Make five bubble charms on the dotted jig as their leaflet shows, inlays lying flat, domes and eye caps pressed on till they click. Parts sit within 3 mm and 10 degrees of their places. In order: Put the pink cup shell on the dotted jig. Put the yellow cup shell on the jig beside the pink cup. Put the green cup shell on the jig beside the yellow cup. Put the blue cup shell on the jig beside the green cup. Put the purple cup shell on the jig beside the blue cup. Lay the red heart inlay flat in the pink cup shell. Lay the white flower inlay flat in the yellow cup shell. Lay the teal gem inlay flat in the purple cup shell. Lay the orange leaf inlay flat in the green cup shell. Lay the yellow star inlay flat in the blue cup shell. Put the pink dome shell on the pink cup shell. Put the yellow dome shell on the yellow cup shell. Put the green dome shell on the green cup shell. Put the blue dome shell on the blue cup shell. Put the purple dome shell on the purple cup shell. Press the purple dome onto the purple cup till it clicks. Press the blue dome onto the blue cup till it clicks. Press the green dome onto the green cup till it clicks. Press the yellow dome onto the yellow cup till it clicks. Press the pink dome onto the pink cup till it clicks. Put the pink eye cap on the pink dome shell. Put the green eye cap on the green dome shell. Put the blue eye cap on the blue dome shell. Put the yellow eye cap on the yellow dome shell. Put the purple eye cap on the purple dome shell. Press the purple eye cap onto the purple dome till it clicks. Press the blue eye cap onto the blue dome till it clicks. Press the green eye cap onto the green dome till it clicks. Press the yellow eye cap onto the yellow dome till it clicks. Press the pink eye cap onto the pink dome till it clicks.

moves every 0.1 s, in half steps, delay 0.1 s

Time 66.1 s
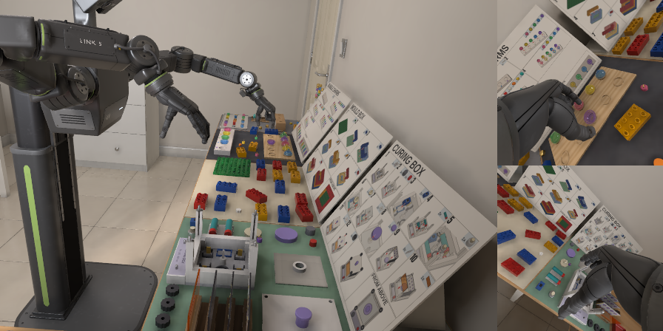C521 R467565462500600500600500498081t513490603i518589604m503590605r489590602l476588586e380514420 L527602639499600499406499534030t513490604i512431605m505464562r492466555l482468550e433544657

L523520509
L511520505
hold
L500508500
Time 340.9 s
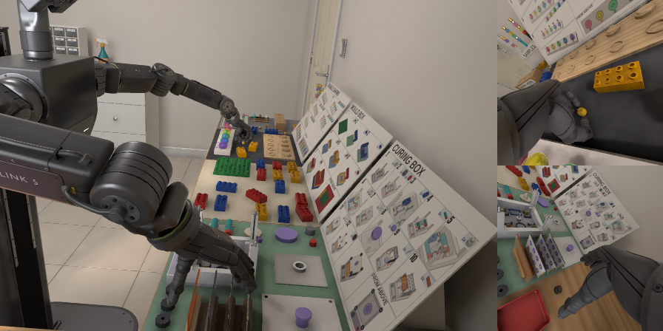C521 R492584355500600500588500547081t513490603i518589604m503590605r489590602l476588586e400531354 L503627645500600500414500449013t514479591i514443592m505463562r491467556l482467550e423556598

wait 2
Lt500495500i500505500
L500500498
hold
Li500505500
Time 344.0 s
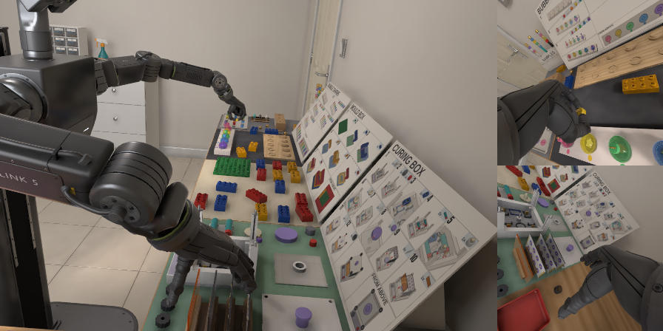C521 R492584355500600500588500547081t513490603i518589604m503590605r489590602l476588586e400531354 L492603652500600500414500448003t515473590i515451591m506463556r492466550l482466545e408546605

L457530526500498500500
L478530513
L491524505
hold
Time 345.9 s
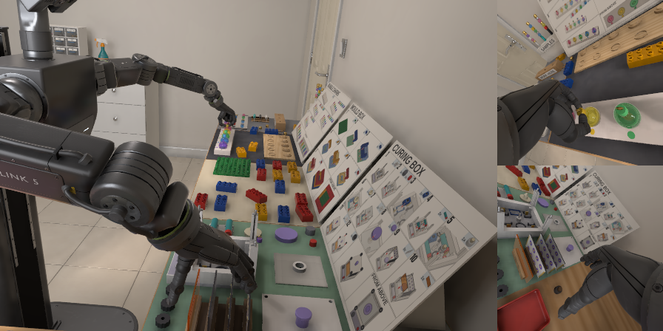C521 R492584355500600500588500547081t513490603i518589604m503590605r489590602l476588586e400531354 L484614658500600500414500448003t515473590i515451591m506463556r492466550l482466545e404550606

Li501504498r500499499
hold
hold
Lt500498500i500503499
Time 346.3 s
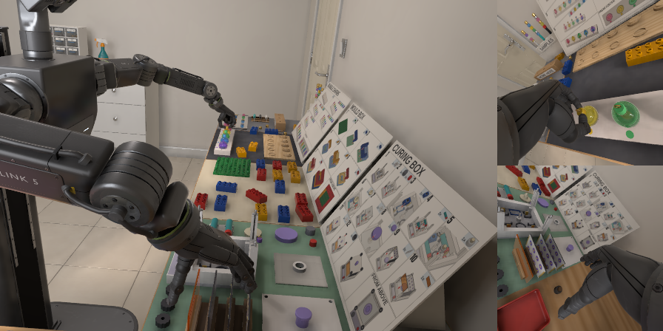C521 R492584355500600500588500547081t513490603i518589604m503590605r489590602l476588586e400531354 L484615658500600500414500449003t515473590i516452591m506463556r492465549l482466545e405550606

Lt500499500i500501500
Lt500501500i500499500
hold
Lt500502500i500498500
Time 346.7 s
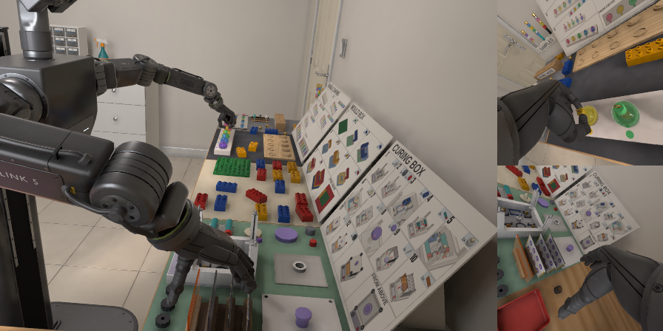C521 R492584355500600500588500547081t513490603i518589604m503590605r489590602l476588586e400531354 L484615658500600500414500449004t515474591i515451592m506463556r492465549l482466545e405550606

Lt500503500i500497500
Lt500506501i499493500m500500501r500501501l500500501
Lt500503500m500500504r500501503l500501502
Lm500500505r500501504l500501503
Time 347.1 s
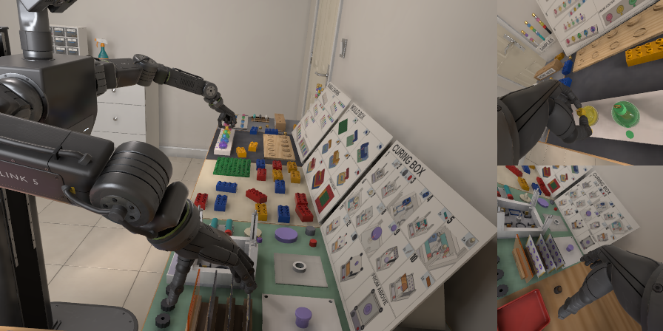C521 R492584355500600500588500547081t513490603i518589604m503590605r489590602l476588586e400531354 L484615658500600500414500449010t515478591i515447592m506463556r492465549l482466545e405550606

Lm500500504l501501502
L498496500m500500503r500500503l501501502
L498484500l501501502
L497468496
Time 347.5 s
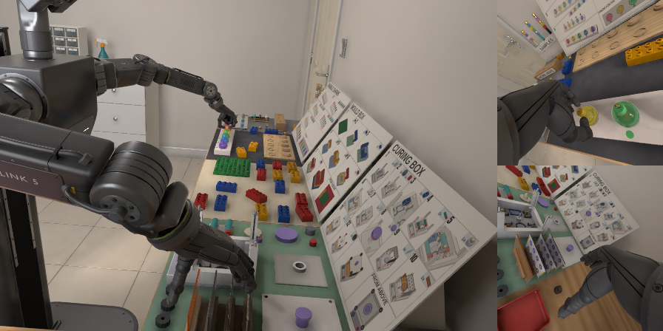C521 R492584355500600500588500547081t513490603i518589604m503590605r489590602l476588586e400531354 L484615658500600500414500449013t515479591i514443592m506463561r492466554l482467548e405550606

L501448480500502500500r500500501l500500501
L504436457500504500500
L509438424500508500500
L514448391500508500500
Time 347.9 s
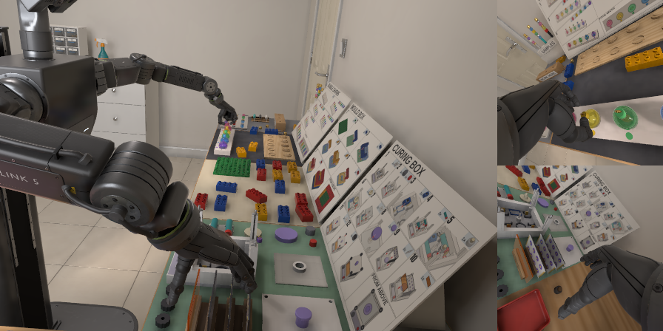C521 R492584355500600500588500547081t513490603i518589604m503590605r489590602l476588586e400531354 L484609656500600500414500449013t515479591i514443592m506463562r492466555l482468550e402549606

L517464368500510500500
L519476356500510500500
L521486351500512500500
L520492349498512500500
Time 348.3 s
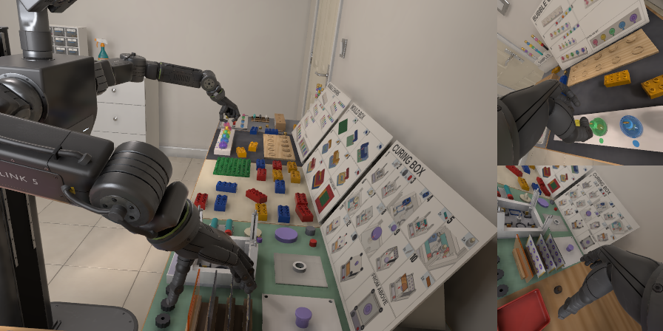C521 R492584355500600500588500547081t513490603i518589604m503590605r489590602l476588586e400531354 L487603638500600500412500453013t515479591i514443592m506463562r492466555l482467550e394549608

L520496347498512500500
L520498347498512500500
L520498347498512500500
L520498347498512500500
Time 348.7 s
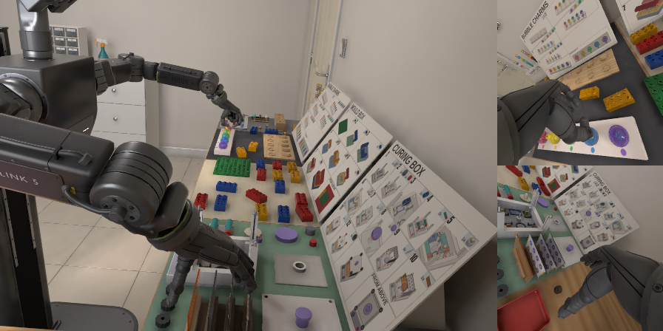C521 R492584355500600500588500547081t513490603i518589604m503590605r489590602l476588586e400531354 L490602616500600501409500458013t515479591i514443592m506463562r492466555l482467550e394549608

Re502500502 L520500347498512500500e547482491
L520500347498512500500
L520498349498510500500
L519498352498510500500
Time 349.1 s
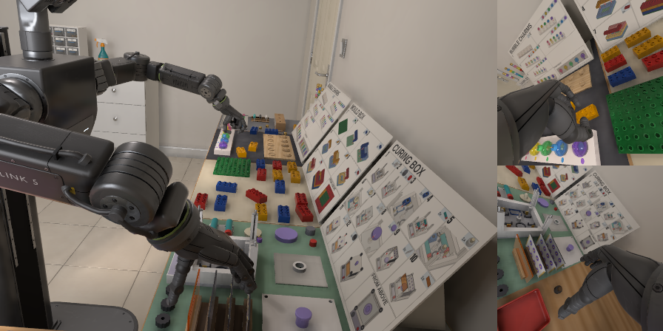C521 R492584355500600500588500547081t513490603i518589604m503590605r489590602l476588586e400531354 L494602593500600500407500464013t515479591i514443592m506463562r492466555l482467550e400547607

L519500352498510500500
L518500350498512500500e590472465
L518500350498512500500e597470456
L520498349500512500500e600472449
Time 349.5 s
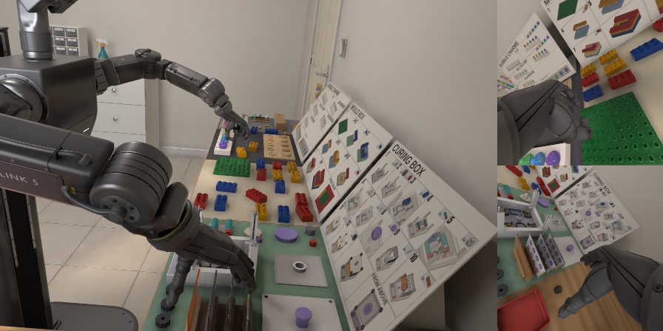C521 R492584355500600500588500547081t513490603i518589604m503590605r489590602l476588586e400531354 L497602570500600500405500469013t515479591i514443592m506463562r492466555l482467550e411543603

L521498351500512500500e600472441
L521498351500512498500e601478433
L519498352498512498500e598478425
L519498352498510498500
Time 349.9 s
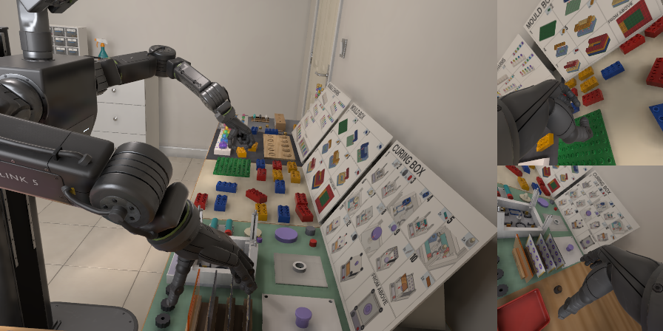C521 R492584355500600500588500547081t513490603i518589604m503590605r489590602l476588586e400531354 L501602547500600500403500475013t515479591i514443592m506463562r492466555l482467550e426539595

L518498350498510500500
L518500350498510500500
L518498350500512500500e585490392
L519498352500512500500e578494387
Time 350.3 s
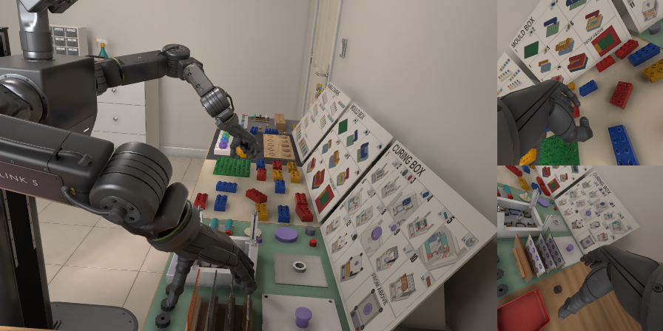C521 R492584355500600500588500547081t513490603i518589604m503590605r489590602l476588586e400531354 L504601525500600500402500480013t515479591i514443592m506463562r492466555l482467550e441537582

L521498351498512498500e570496385
L521498351498512498500e563502380
L521498351498512498500e555508379
L519498352500512498500e548508372
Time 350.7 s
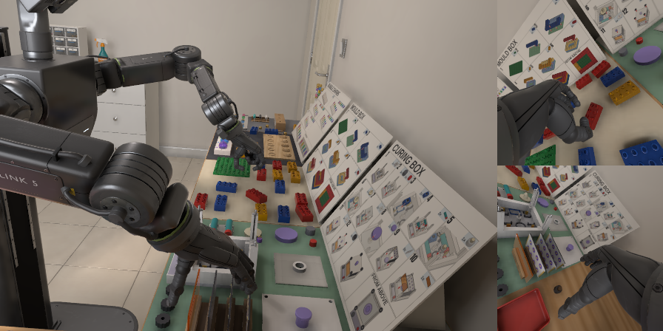C521 R492584355500600500588500547081t513490603i518589604m503590605r489590602l476588586e400531354 L507601502500600500401500486013t515479591i514443592m506463562r492466555l482467550e452536565

L519500352500512498500e540514371
L519500352500510498500e531516366
L519504354498510498500e523522365
L519508356498510498500e513528367
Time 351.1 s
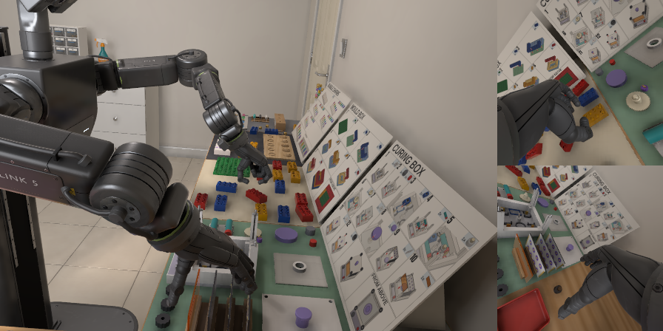C521 R492584355500600500588500547081t513490603i518589604m503590605r489590602l476588586e400531354 L511602479500600500400500492013t515479591i514443592m506463562r492466555l482467550e459537546

L517516368498510498500e506536374
L515524385498510498500e500550389
L510532418e497556422
Re502498502 L507534450e497560450
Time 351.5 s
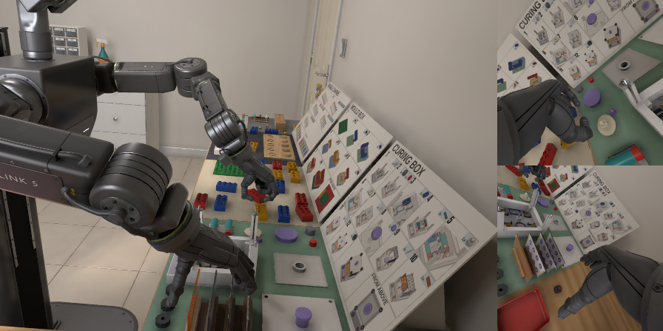C521 R492584355500600500588500547081t513490603i518589604m503590605r489590602l476588586e400531354 L514604458499600500400499497013t515479591i514443592m506463562r492466555l482467550e461542526

L503532479500502498500e498554474
L501526496e499542490
L500518500
hold
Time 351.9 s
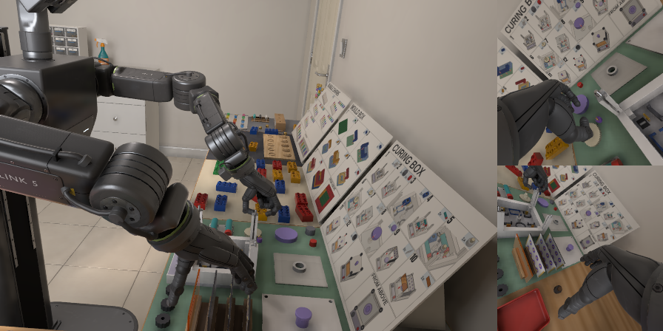C521 R492584355500600500588500547081t513490603i518589604m503590605r489590602l476588586e400531354 L515609451500600500400500499013t515479591i514443592m506463562r492466555l482467550e460550520

hold
hold
hold
hold
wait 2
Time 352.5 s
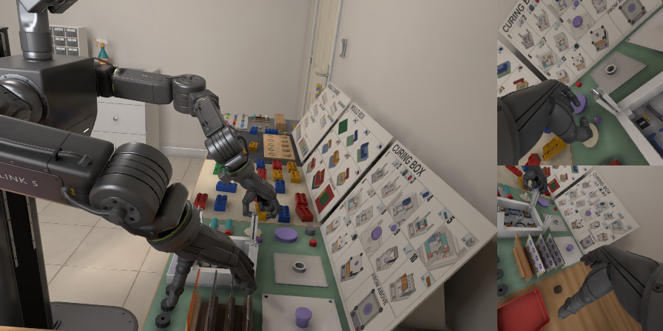C521 R492584355500600500588500547081t513490603i518589604m503590605r489590602l476588586e400531354 L515610451500600500400500499013t515479591i514443592m506463562r492466555l482467550e460551520

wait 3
L499498504
hold
L497498505
hold
hold
L498498502
hold
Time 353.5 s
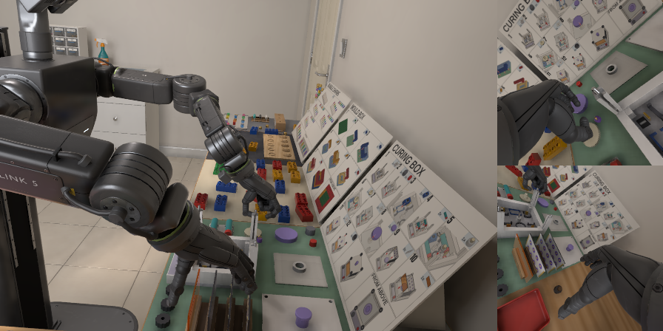C521 R492584355500600500588500547081t513490603i518589604m503590605r489590602l476588586e400531354 L515610452500600500400500499013t515479591i514443592m506463562r492466555l482467550e460551520

hold
L501498504500492500500e497512494
L503500508500486500500e497526490
L505512507500484500500e496530484
L503528506500488500500
L501544504
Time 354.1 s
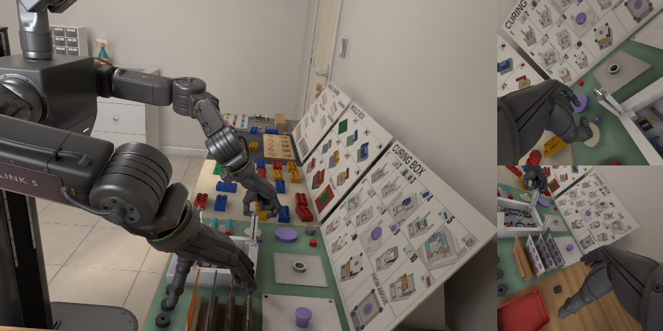C521 R492584355500600500588500547081t513490603i518589604m503590605r489590602l476588586e400531354 L515610452500600500400500494013t515479591i514443592m506463562r492466555l482467550e460554520

L498552502
L498558502e491550491
L498560502e490552489
L498554502
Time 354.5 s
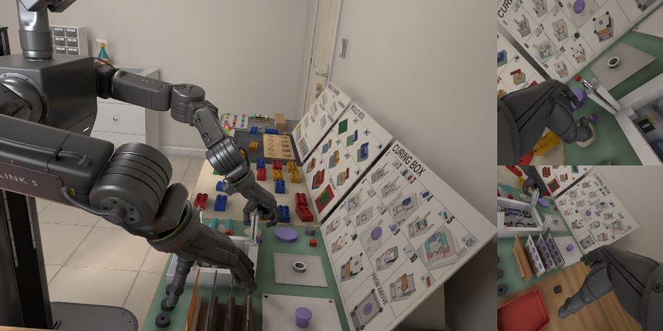C521 R492584355500600500588500547081t513490603i518589604m503590605r489590602l476588586e400531354 L516617452500600500400500491013t515479591i514443592m506463562r492466555l482467550e459559518

L498546502
L498534502
L498524502
Le495518493
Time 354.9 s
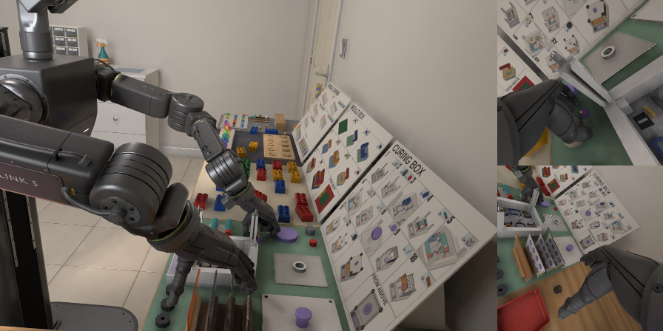C521 R492584355500600500588500547081t513490603i518589604m503590605r489590602l476588586e400531354 L516625452500600500400500491013t515479591i514443592m506463562r492466555l482467550e458565517

L498506502
hold
hold
hold
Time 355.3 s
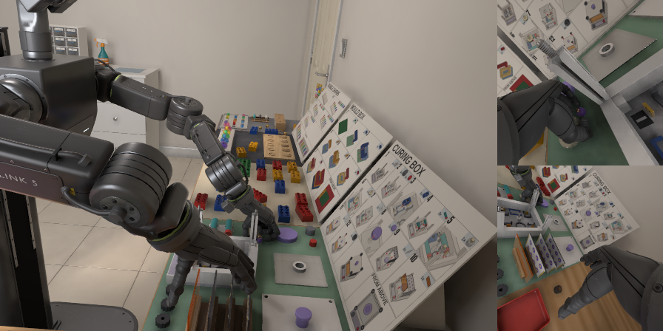C521 R492584355500600500588500547081t513490603i518589604m503590605r489590602l476588586e400531354 L516627452500600500400500491013t515479591i514443591m506463562r492466555l482467550e458567517

Li500499501
Lt500497500i500502501
Lt500495500i500504501
Li500505500
Lt500497500i501505500
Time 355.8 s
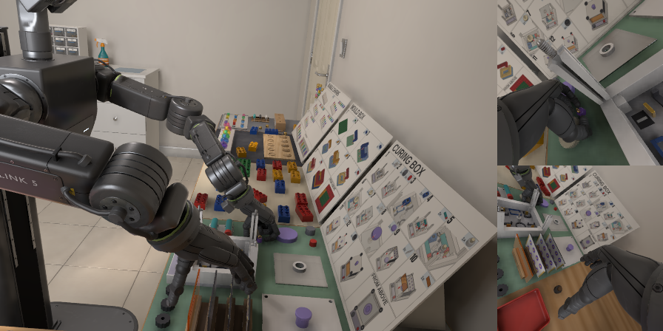C521 R492584355500600500588500547081t513490603i518589604m503590605r489590602l476588586e400531354 L516627452500600500400500491008t515476591i515446591m506463562r492466555l482467550e458567517

Lt500498500i501505500
hold
Lt500502500i499500500
Lt500500499i500501499m500500499r500500499l500500499
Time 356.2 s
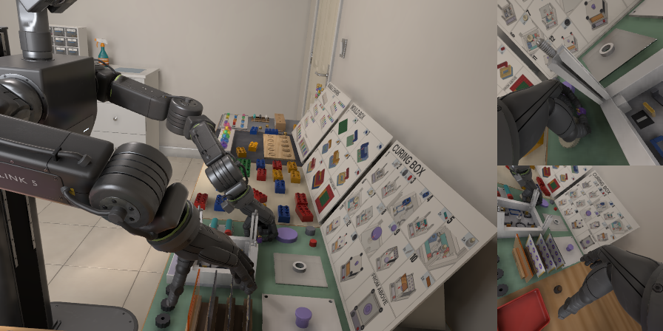C521 R492584355500600500588500547081t513490603i518589604m503590605r489590602l476588586e400531354 L516627452500600500400500491004t515474591i516450591m506463562r492466555l482467550e458567517

Lt500499499i500502499m500500497r500500497l501500498
Lt500497499
Li500503499m500500497l501500498
Lm500500497r500500498l500500498
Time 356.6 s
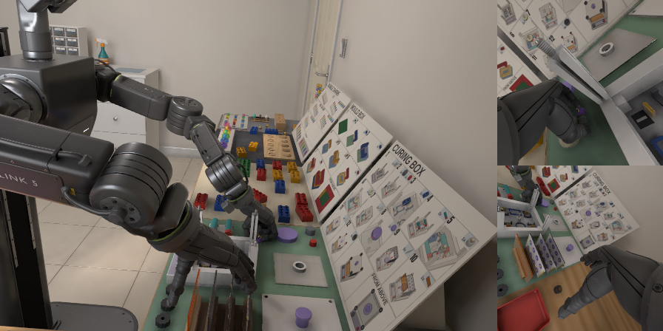C521 R492584355500600500588500547081t513490603i518589604m503590605r489590602l476588586e400531354 L516627452500600500400500491004t515474590i515451591m506463559r492466553l483467548e457567517

Lt500497499
Li500503500m500500498r500499498
Ll500499499
L496496503
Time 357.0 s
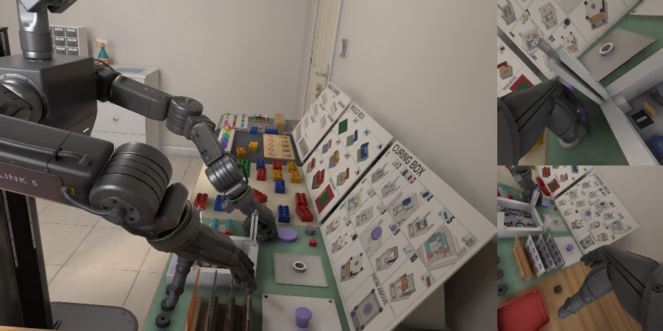C521 R492584355500600500588500547081t513490603i518589604m503590605r489590602l476588586e400531354 L516627452500600500400500491003t514473590i515451591m506463556r492466551l482467546e458567517

L496486503r500499499l500499499
L496472503
L498460502500506500500
L498452502500516500500t501496499i501504498
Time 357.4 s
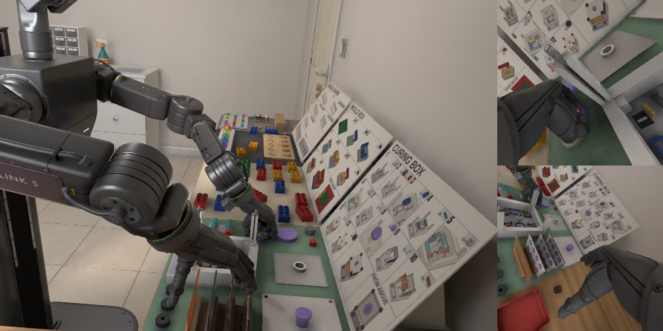C521 R492584355500600500588500547081t513490603i518589604m503590605r489590602l476588586e400531354 L516625452500600500400500491003t515473590i515451592m506463556r492465550l482466545e458566517

L496452503500528500500
L496452503500538500500
L496452503500546500500
L494452503498550500500
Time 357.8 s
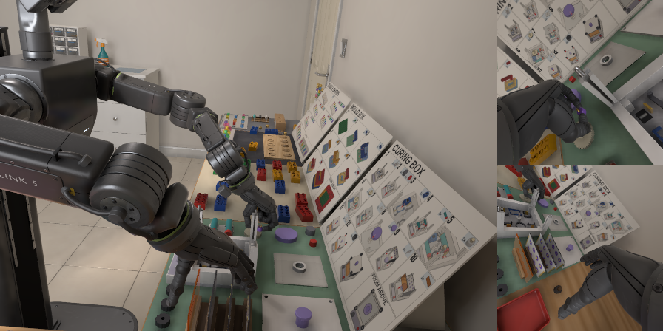C521 R492584355500600500588500547081t513490603i518589604m503590605r489590602l476588586e400531354 L516618452500600500400500505003t515473590i516451592m506463556r492465550l482466545e459563521

L492452503498552498500e508474543
L491454505498552498500e508472541
L489454506500552500500
L487454506500552500500
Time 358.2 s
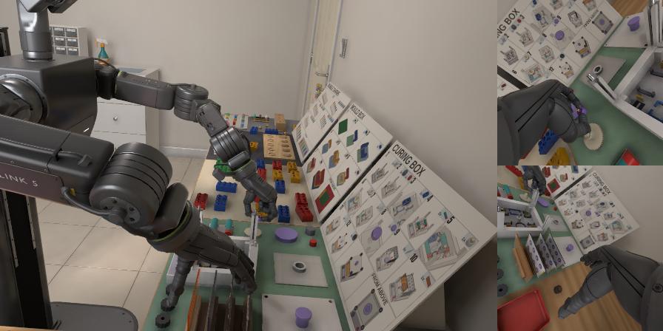C521 R492584355500600500588500547081t513490603i518589604m503590605r489590602l476588586e400531354 L515611452500600500405501532003t515473590i516451592m506463556r492465550l482466545e460559528

L485454506500552500500
L483456509500550500500
L481456509498550500500
L479460509498552500500
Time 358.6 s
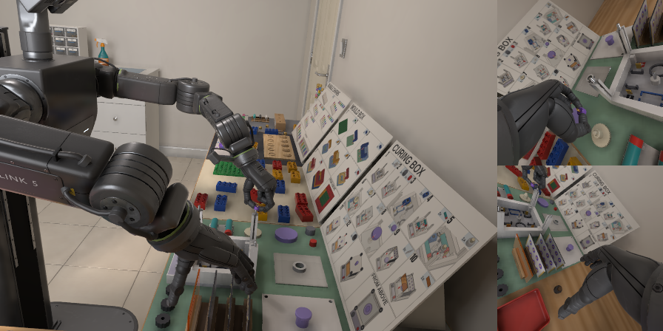C521 R492584355500600500588500547081t513490603i518589604m503590605r489590602l476588586e400531354 L512604453501600500419500559003t515473590i516451592m506463556r492465550l482466545e461555536

L475460510498552500500
L473462510500552500500
L469464511500552500500t500497500
L467468511500552500500
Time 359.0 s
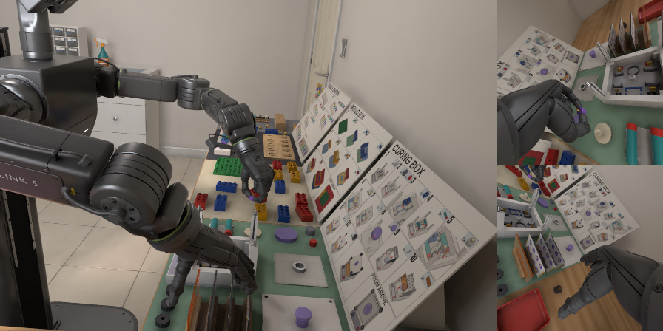C521 R492584355500600500588500547081t513490603i518589604m503590605r489590602l476588586e400531354 L509599454500600500435501576003t515473590i516451592m506463556r492465550l482466545e461554539

L464472513500552500500
L462474514500552500500e498496516
L462476514500552500500
L462476514500552500500
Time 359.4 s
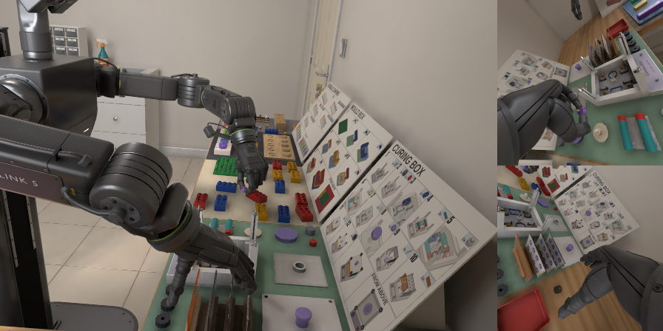C521 R492584355500600500588500547081t513490603i518589604m503590605r489590602l476588586e400531354 L504595456501600500458500591003t515473591i516452592m506463556r492465550l482466545e460554543

L460476514500552500500
L460478514500550502500
L460478514500550502500
L462478514500550502500
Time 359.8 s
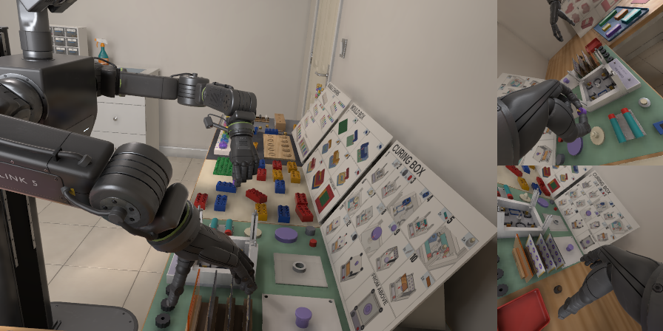C521 R492584355500600500588500547081t513490603i518589604m503590605r489590602l476588586e400531354 L499591458501600500484500599003t515473591i516452592m506463556r492465550l482466545e460554545

L466480513500544500500
L471484510500536500500
L481490509
hold
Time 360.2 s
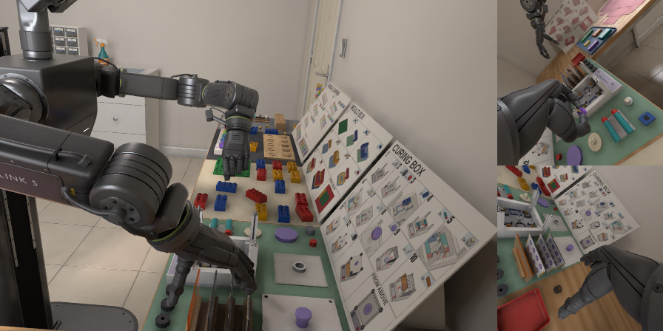C521 R492584355500600500588500547081t513490603i518589604m503590605r489590602l476588586e400531354 L494589459501600500506500600003t515473591i516452592m506463556r492465550l482466545e460555546

hold
hold
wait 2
B500504500
B499510500
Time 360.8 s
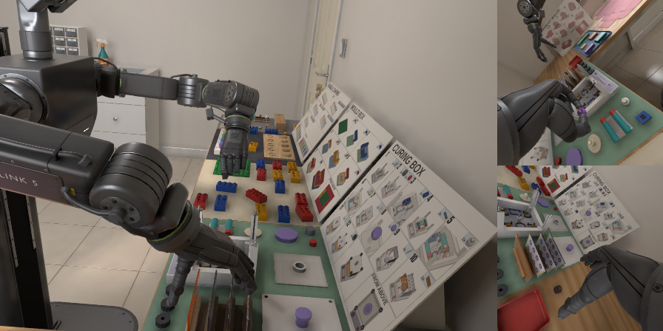C521 R492584355500600500588500547081t513490603i518589604m503590605r489590602l476588586e400531354 L493588460500600500509500600003t515473591i516452592m506463556r492465550l482466545e460555546

L499498504498502500500 B498518500
B497526500
B497534500
B497541499
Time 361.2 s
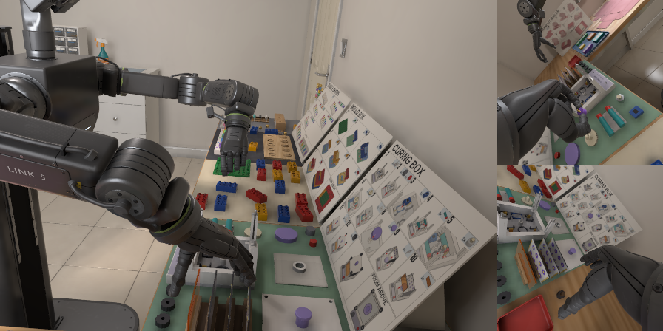C521 R492584361500600500588500547081t513490603i518589604m503590605r489590602l476588586e399531360 L493588466500600500510500599003t515473591i516452592m506463556r492465550l482466545e459555552

B496548499
B495554499
L496498503 B494559500
B494563500
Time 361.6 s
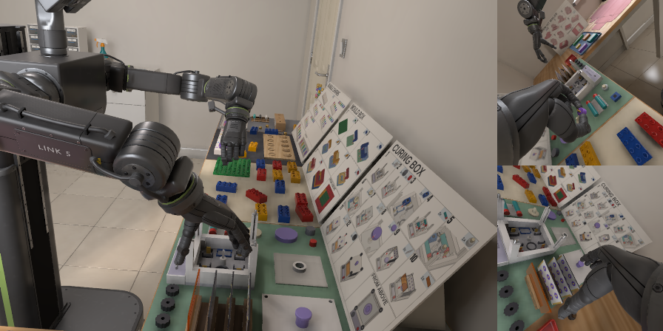C521 R490585380500600500588500547081t513490603i518589604m503590605r489590602l476588586e398531379 L492588484500600499511501599003t515473591i516452592m506463556r492465550l482466545e458555571

B494568500
B494571499
B493574499
B493575499
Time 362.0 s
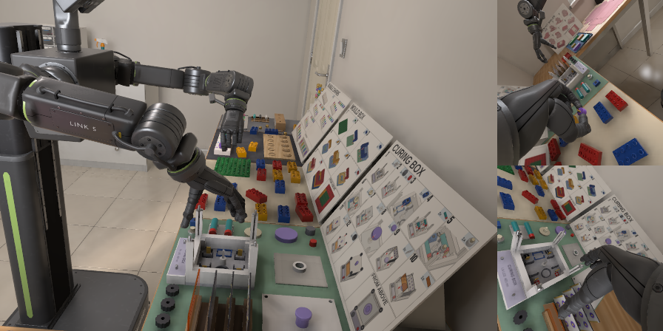C521 R488584407500600500588500547081t513490603i518589604m503590605r489590602l476588586e396531406 L490588512500600499511501599003t515473591i516452592m506463556r492465550l482466545e456555598

B493577499
B493577499
B493576499
B494573500
